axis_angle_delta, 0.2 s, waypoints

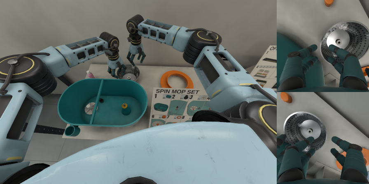R 587 -146 155, -2 1 -100, 27 -96 -2, 43, tips 18 -30 131, 19 30 131, -19 29 131, -19 -29 131. L 541 -8 127, -1 0 -100, 42 -91 -1, 28, tips 19 22 131, 19 -22 131, -19 -22 131, -19 22 131. Base. Camera 118 -20 612, 45 -14 -88, -29 -96 0

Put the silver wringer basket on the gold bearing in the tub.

right position: 0.9 -0.6 -4.1; rotation: -0.05 -0.19 0.98 4.6; gripper: 4.3; index: 0.0 0.0 0.0; middle: 0.0 0.0 0.0; ring: 0.0 0.0 0.0
left position: 0.1 -0.2 -1.7; rotation: -0.05 -0.17 -0.98 5.1; gripper: 2.8; thumb: 0.0 0.0 0.0; index: 0.0 0.0 0.0; middle: 0.0 -0.1 0.0; ring: 0.0 0.0 0.0
base: 0.0 0.0 0.0
